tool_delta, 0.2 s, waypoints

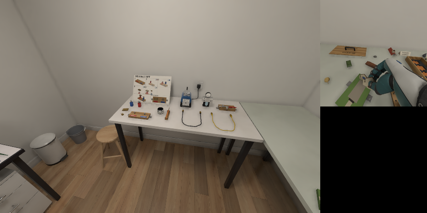R 713 519 130, 31 87 39, 84 -6 -54, 2, tips 15 36 124, 24 54 125, 6 52 125, -10 41 64, -22 39 58. Base. Head 44 30. Camera 657, -2 53 85, 100 3 0

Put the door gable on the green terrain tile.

R530468526493500511499t500501500i500499500m500499500r500500500l500500500 B500500501
